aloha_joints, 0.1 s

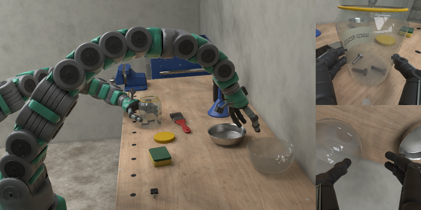R joints 61 12 -15 14 26 19 -107, 628 -701 1014, 32 -27 -91, 48 87 -9, 69, tips 0 -44 146, 12 41 147, -12 42 147. L joints -37 24 23 10 61 31 -27, 721 -194 924, -13 -97 -22, -99 13 0, 89, tips 0 56 145, 12 -50 146, -12 -50 146. Camera -549 -1213 1570, 75 57 -35, 58 -81 -7
[-0.640, 0.420, 0.393, 0.172, 1.064, 0.534, -0.470, 0.71, 0.000, 0.056, 0.145, 0.012, -0.050, 0.146, -0.012, -0.050, 0.146, 1.068, 0.218, -0.268, 0.245, 0.458, 0.340, -1.871, 0.55, 0.000, -0.044, 0.146, 0.012, 0.041, 0.147, -0.012, 0.042, 0.147]

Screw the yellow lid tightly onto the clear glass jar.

[-0.640, 0.419, 0.393, 0.173, 1.064, 0.534, -0.471, 0.59, 0.000, 0.028, 0.144, 0.012, -0.030, 0.146, -0.012, -0.032, 0.146, 1.001, 0.194, -0.274, 0.258, 0.467, 0.369, -1.999, 0.79, 0.000, -0.060, 0.146, 0.012, 0.058, 0.147, -0.012, 0.059, 0.147]
